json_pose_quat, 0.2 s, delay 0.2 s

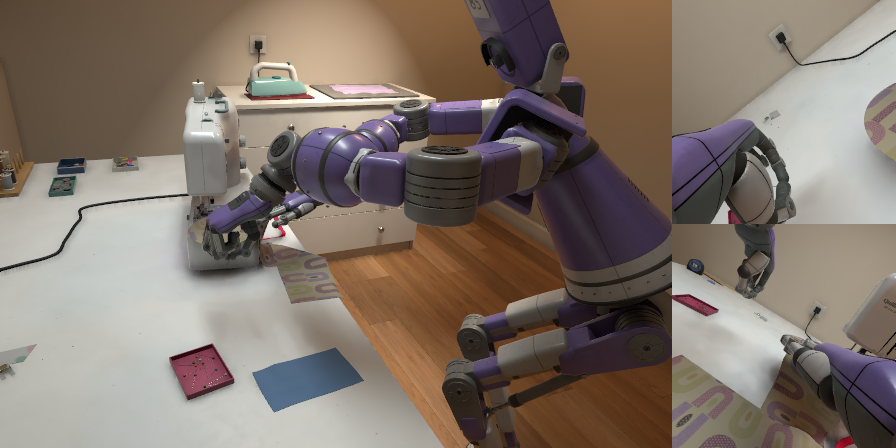R 546 238 788, 14 29 -95, 66 69 31, 29, tips 56 104 74, 27 143 96, 5 152 105, -17 143 99. L 545 460 847, 2 6 -100, -71 -70 -6, 0, tips 18 -38 107, 20 -52 108, 7 -45 64, -10 -42 56. Camera 90 1083 1277, 34 -84 -42, -92 -40 4
{"right": {"position": [0.546, 0.238, 0.788], "rotation": [0.012, 0.362, 0.918, 0.162], "gripper": 0.029, "thumb": [0.056, 0.104, 0.074], "index": [0.027, 0.143, 0.096], "middle": [0.005, 0.152, 0.105], "ring": [-0.017, 0.143, 0.099]}, "left": {"position": [0.545, 0.460, 0.847], "rotation": [0.033, -0.923, 0.384, 0.001], "gripper": 0.000, "thumb": [0.018, -0.038, 0.107], "index": [0.020, -0.052, 0.108], "middle": [0.007, -0.045, 0.064], "ring": [-0.010, -0.042, 0.056]}}

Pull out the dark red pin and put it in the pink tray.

{"right": {"position": [0.554, 0.236, 0.794], "rotation": [0.006, 0.365, 0.918, 0.152], "gripper": 0.027, "thumb": [0.056, 0.104, 0.075], "middle": [0.004, 0.150, 0.104], "ring": [-0.019, 0.142, 0.100]}, "left": {"position": [0.521, 0.547, 0.817], "rotation": [0.013, -0.917, 0.398, -0.001], "thumb": [0.019, -0.044, 0.104], "index": [0.020, -0.047, 0.105], "middle": [0.007, -0.044, 0.064]}}
